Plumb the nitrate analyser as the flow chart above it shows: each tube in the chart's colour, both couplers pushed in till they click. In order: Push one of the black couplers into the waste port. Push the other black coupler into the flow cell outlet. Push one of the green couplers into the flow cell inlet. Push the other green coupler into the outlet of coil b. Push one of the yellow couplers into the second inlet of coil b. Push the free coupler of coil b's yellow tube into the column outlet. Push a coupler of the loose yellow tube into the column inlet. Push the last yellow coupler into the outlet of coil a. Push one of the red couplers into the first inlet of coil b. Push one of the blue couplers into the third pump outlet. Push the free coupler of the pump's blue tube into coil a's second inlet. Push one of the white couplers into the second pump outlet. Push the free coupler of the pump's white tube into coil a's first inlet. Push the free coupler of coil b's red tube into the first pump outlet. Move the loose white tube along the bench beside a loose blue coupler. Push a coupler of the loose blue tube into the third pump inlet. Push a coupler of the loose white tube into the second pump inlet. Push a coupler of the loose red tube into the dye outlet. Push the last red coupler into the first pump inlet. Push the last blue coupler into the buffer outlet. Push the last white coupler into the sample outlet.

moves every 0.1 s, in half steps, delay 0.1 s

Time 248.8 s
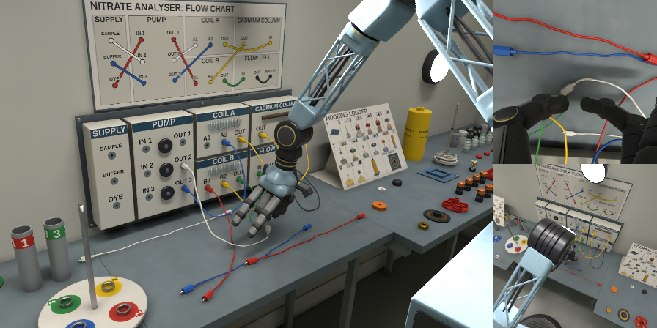C522 R520649516484598508433495426016t500479657i530625657m500518660r470624657e584486470

R500504500500504500500
R499510498500512500500
R497520499500522500500
R496524500499532498500
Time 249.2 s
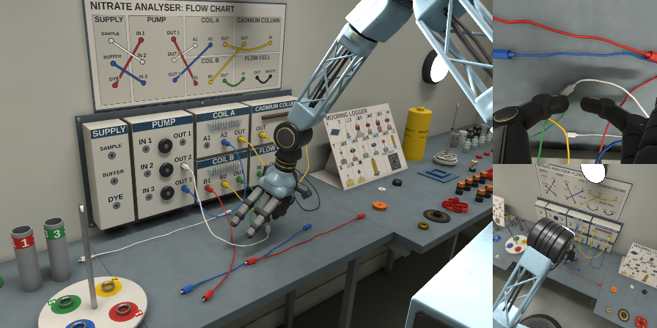C522 R520651515484598509427494432016t500479657i530625657m500518660r470624657e581487470

R496530500499544498500
R496536500500548500500
R496544500502536499500
R497546499502518499500
